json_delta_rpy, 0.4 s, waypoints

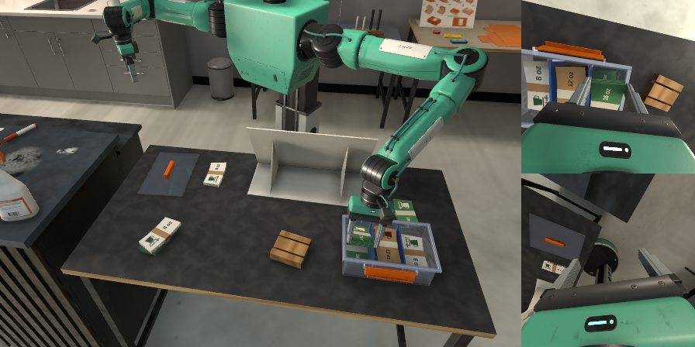R 424 -419 323, 0 -1 -100, -39 -92 1, 110. L 445 619 124, 26 8 -96, 49 -87 6, 63. Base. Camera 1097 825 893, -58 -51 -64, -64 77 -2

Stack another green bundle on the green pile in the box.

{"right": {"position": {"x": -0.4, "y": -0.5, "z": -0.1}, "rotation": {"roll": -0.1, "pitch": -0.1, "yaw": 0.3}}, "left": {"position": {"x": -0.4, "y": 0.0, "z": -23.5}, "rotation": {"roll": 0.0, "pitch": 0.0, "yaw": -0.4}, "grip": 0.51}, "base": {"forward": -0.2, "left": 0.6, "turn_left": 0.0}}
